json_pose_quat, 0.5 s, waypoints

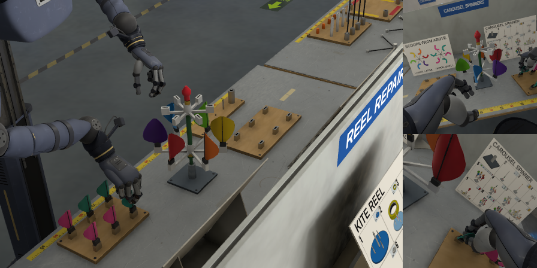R 344 -125 80, 0 1 -100, 96 -27 0, 0, tips 15 41 124, 24 51 126, 7 53 124, -10 40 64, -21 39 57. L 258 218 209, -4 -42 -91, -100 9 0, 33, tips 15 -23 125, 23 -70 125, 6 -71 125, -10 -41 66, -22 -39 60. Base. Camera 983 -1290 1139, -29 78 -55, 95 31 -5
{"right": {"position": [0.344, -0.125, 0.080], "rotation": [0.001, -0.797, -0.604, -0.003], "gripper": 0.000, "thumb": [0.015, 0.041, 0.124], "index": [0.024, 0.051, 0.126], "middle": [0.007, 0.053, 0.124], "ring": [-0.010, 0.040, 0.064], "little": [-0.021, 0.039, 0.057]}, "left": {"position": [0.258, 0.218, 0.209], "rotation": [0.158, 0.658, -0.721, 0.147], "gripper": 0.033, "thumb": [0.015, -0.023, 0.125], "index": [0.023, -0.070, 0.125], "middle": [0.006, -0.071, 0.125], "ring": [-0.010, -0.041, 0.066], "little": [-0.022, -0.039, 0.060]}, "base": [0.000, 0.000, 0.000]}

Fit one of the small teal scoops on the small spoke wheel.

{"right": {"position": [0.344, -0.125, 0.105], "rotation": [0.001, -0.794, -0.608, -0.003], "thumb": [0.017, 0.057, 0.118], "index": [0.021, 0.042, 0.122], "middle": [0.006, 0.047, 0.121], "ring": [-0.010, 0.040, 0.058], "little": [-0.021, 0.039, 0.053]}, "left": {"position": [0.257, 0.217, 0.209], "rotation": [0.156, 0.654, -0.726, 0.145], "middle": [0.006, -0.071, 0.126], "little": [-0.021, -0.039, 0.060]}}
